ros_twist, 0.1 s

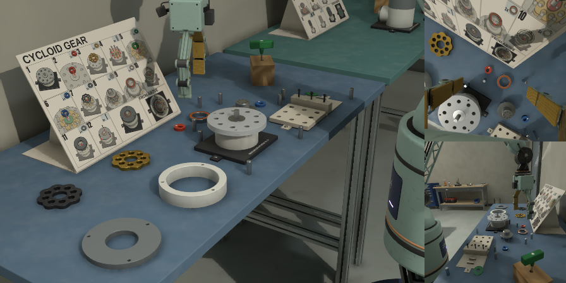R 674 -116 115, 0 0 -100, 0 -100 0, 176. Base. Camera 363 1304 653, 16 -88 -44, -99 -17 -2

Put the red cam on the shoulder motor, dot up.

twist: {linear: {x: 0.001, y: 0.000, z: -0.037}, angular: {x: 0.00, y: 0.00, z: 0.00}}
gripper: {position: 0.176}
cmd_vel: {linear: {x: 0.000, y: 0.000}, angular: {z: 0.00}}
